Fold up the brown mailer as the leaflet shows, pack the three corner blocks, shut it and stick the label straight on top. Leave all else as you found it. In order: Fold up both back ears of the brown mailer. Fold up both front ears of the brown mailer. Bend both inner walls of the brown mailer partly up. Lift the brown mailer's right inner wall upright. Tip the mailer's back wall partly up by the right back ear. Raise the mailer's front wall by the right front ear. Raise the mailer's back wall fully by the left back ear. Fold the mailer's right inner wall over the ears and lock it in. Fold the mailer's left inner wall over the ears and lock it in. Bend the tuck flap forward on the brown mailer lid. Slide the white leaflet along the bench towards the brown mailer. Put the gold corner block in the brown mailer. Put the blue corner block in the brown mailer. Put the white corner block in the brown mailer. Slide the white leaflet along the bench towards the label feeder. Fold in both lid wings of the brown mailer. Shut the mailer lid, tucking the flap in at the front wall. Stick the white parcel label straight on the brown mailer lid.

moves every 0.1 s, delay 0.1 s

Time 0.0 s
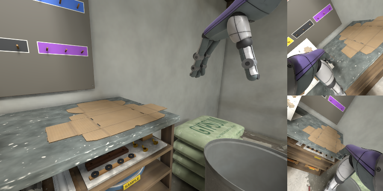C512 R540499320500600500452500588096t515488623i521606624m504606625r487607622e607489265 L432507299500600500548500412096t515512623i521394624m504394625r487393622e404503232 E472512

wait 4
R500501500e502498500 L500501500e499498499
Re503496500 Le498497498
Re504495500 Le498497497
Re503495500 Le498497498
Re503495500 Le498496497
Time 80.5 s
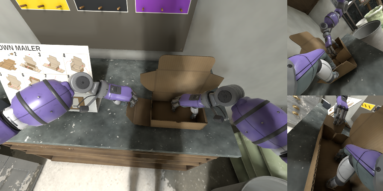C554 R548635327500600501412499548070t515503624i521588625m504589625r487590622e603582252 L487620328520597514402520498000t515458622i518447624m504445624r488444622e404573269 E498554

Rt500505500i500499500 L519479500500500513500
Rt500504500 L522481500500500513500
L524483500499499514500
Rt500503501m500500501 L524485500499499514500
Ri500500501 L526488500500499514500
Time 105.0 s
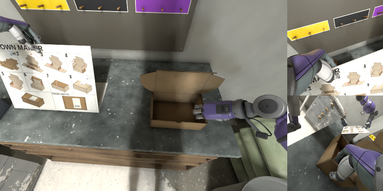C554 R565626317496594534400493506019t515528624i521562625m504563625r487563622e616570235 L399577365534593486496486401000t515459623i521445624m504447625r487447622e396545278 E498554

Rt500504500m500496500 L526500496r501507497
Rt500504500i500495500m500495500r500495500 L527500496
Rt500504500i500495500m500495500r500494500 L527500496
R500500499500501500500t500502500i500495500m500495500r500494500 L526500496
R499500492500505500500t500505499i500497499m500499499r501498499 L526500496
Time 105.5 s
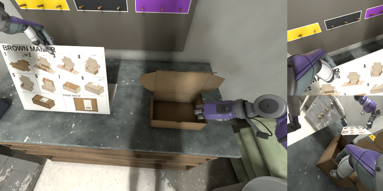C554 R565625317496594534400493506008t515533624i521556626m504556626r487556622e616569234 L412576363534593486496486401000t515459623i520446624m504447625r487449622e394548274 E498554

R498501484500509500500t502516495i499493497m500497498r501496498 L527500496
R497501479500512500500t503527489i499488494m500495496r501495498 L527500496
R496500479500512500500t503529487i499486493m501493496r501496498 L527500496
R495500480500512500500t503528488i499484493m501492496r501496498 L526500496
R494500480500513501500 L526500496
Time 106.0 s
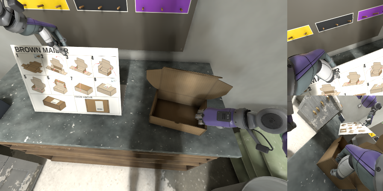C554 R564625310501594535402494521004t516536624i521555625m504554625r488554622e618566226 L426576361534593486496486401000t515459623i520446624m504447625r487449622e394551274 E498554

R494500480500513501500t502526489 L527500496
R495500481500512500500t501520492i500486494m500494497r500498499 L527500495
R498500488t500507498i501495498m500498499r500499500 L527500496
R500500496500503500500t500499500i501500500m501500500r500501500 L526500496
R500500500t500499500i501500500m500501500r500502500 L527500497
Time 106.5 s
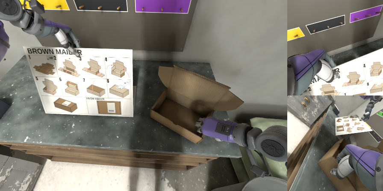C554 R562625300508594534408493540004t516536624i519556626m504555625r488553621e615567213 L440576359534593486496486401000t515459623i520446624m504447625r487449622e396553275 E498554

R500500500500500500500t500501500r500501500 L524500497t502484493i500511495m500506497r501505498e505500505
Rt500501500i500500499r500501500 L515500497t500494498i500504499m500502499r500502499
Rt500497499i499503499m500504499r500504500 Lt500501500i500499500m500499500r500499500
Rt500496499i499504499m500504500 L501500500
Rt500495499i499504500r500504500
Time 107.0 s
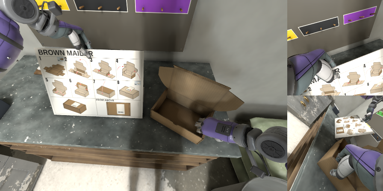C554 R562626300508594534409493540009t516534624i520558625m504557625r488555621e614568212 L449577357534593486496486401000t515460623i521445625m504447625r487448622e398554277 E498554

Rt499499500i500504500m500503500r500505500
Rt499498500i501504500m500505500r500507500 Lt500501500i500498500m500498500r500498500
Rt499499501
Rt500497501i501504501m500505501r500505500 L499499500t500502500i500497500m500497500r500497500
Rt500496501i501504501m500504501r500504500 Lt500504500m500497500r500497500
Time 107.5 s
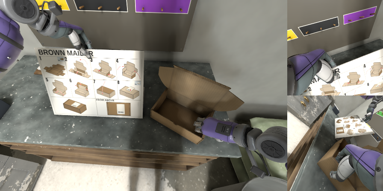C554 R562626300508594534409493540020t515529624i520564625m504563625r488564621e614568212 L449577357534593486496486401003t515462623i521443625m504445625r487446622e398554277 E498554

Rt500497500i501503500 L500499500
Rm500502500 Li500498500m500496500r500493500
Lt500502501m500496500
Lt500502501
R500497500t500499500i500501500m500502500r500502500 Lt500504501i500496501m500496501r501496499
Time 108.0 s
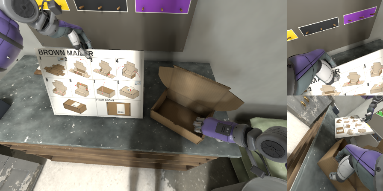C554 R562626300508594534409493540027t515526624i521568625m504568625r488568621e614568212 L449576357534593486496486401011t515466623i521440625m504440625r487439622e398554277 E498554

R500482500 L500499500
R500466499t500497500i500503500m500503500r500503500 L500496501t500503500m500497500r500497500
R504459495499501501500t500498500i500502500 L500482507t500504500i500497500m500497500r500497500
R509462489497503502500t500498500i500502500 L501469514t500502500m500498500r500498500
R516467482494506503500e499486477 L502462517502502501500t500505500i500495500m500496500r500496500
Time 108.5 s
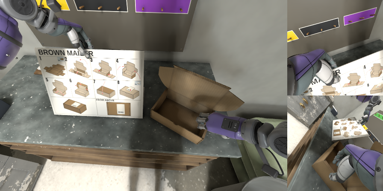C554 R562614299507594533409493541032t515524624i521570625m504571625r488571621e617562212 L449574358534593486496486401020t515471624i521436626m504435625r487435622e399552279 E498554

R520474478492508503500e493492472 L502464516503504503500t500502500i500498500m500498500r500498500
R514485484494506502500 L501466514505506505500t500505500i500495500m500495500r500495500
L501469512505506505500
L501481508504504503500
R500500501500500500500
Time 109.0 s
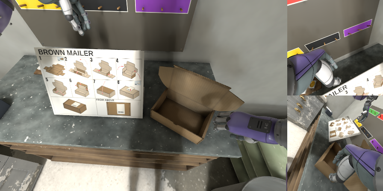C554 R569603292506597524413493549033t515523624i521571625m504571625r488571621e616558202 L450555366528595489490492401031t515476624i521430625m504430625r488429621e405543288 E498554

R500500500
hold
hold
hold
B500501499
B499504494
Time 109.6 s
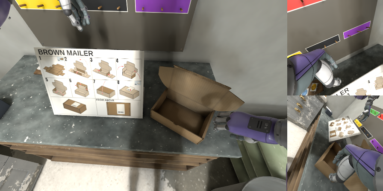C554 R569603292506597524413493549033t515523624i521571625m504571625r488571621e616558202 L450553367527596490488493401033t514477624i521429625m504429625r488428621e405542289 E498554

B497508487
B495513480
B494518474
B493523468
B492526463
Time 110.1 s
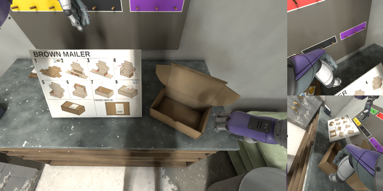C554 R569603292506597524413493549033t515523624i521571625m504571625r488571621e617558204 L450553367527596490488493401033t515477624i521429625m504429625r488428621e405542288 E498554

B490530458
B489532453
B489535448
B489537446
B489539443
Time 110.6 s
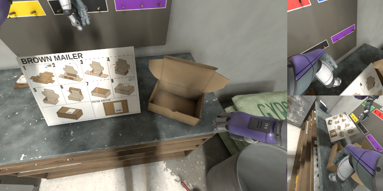C554 R569603292506597524413493549033t515523624i521571625m504571625r488571621e618558206 L450553367527596490488493401033t515477624i521429625m504429625r488428621e406542288 E498554

B488539444
B488540442
B488541442
B488540442
B488537446
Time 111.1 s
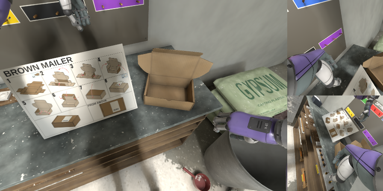C554 R569603292506597524413493549033t515523624i521571625m504571625r488571621e615558202 L450553367527596490488493401033t515477624i521429625m504429625r488428621e405542289 E498554

B489535449
B490534451
B491531455
B491528460
B492523466
